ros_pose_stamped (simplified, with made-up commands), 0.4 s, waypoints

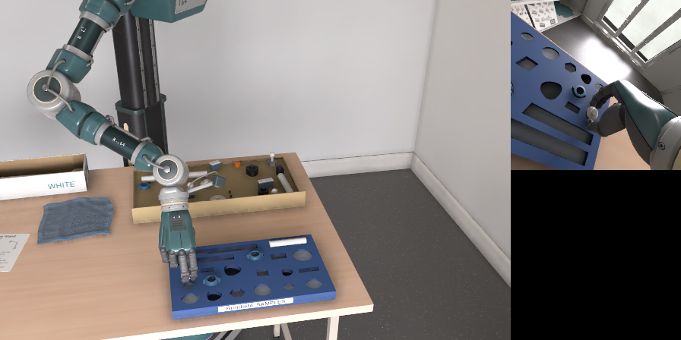R 407 -438 779, 0 2 -100, 66 -75 -1, 28, tips 15 24 125, 24 66 126, 7 69 125, -10 42 56, -22 42 51. Base. Camera 1059 -1209 1600, -46 74 -49, 85 52 0
pose: {position: {x: 0.4074, y: -0.4382, z: 0.7791}, orientation: {x: -0.935, y: -0.355, z: -0.004, w: 0.008}}
gripper: {position: 0.0285}
thumb: {thumb_x: 0.0152, thumb_y: 0.0237, thumb_z: 0.1249}
index: {index_x: 0.0238, index_y: 0.0658, index_z: 0.1258}
middle: {middle_x: 0.0066, middle_y: 0.0685, middle_z: 0.1253}
ring: {ring_x: -0.0104, ring_y: 0.0422, ring_z: 0.0564}
little: {little_x: -0.0219, little_y: 0.0420, little_z: 0.0510}
base: {forward: 0.0000, left: 0.0000, turn_left: 0.000}

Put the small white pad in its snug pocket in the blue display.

pose: {position: {x: 0.4072, y: -0.4381, z: 0.7800}, orientation: {x: -0.935, y: -0.354, z: -0.005, w: 0.006}}
gripper: {position: 0.0356}
thumb: {thumb_x: 0.0153, thumb_y: 0.0225, thumb_z: 0.1249}
index: {index_x: 0.0238, index_y: 0.0738, index_z: 0.1258}
middle: {middle_x: 0.0066, middle_y: 0.0710, middle_z: 0.1253}
ring: {ring_x: -0.0104, ring_y: 0.0402, ring_z: 0.0624}
little: {little_x: -0.0212, little_y: 0.0401, little_z: 0.0570}
base: {forward: -0.0001, left: 0.0001, turn_left: 0.000}
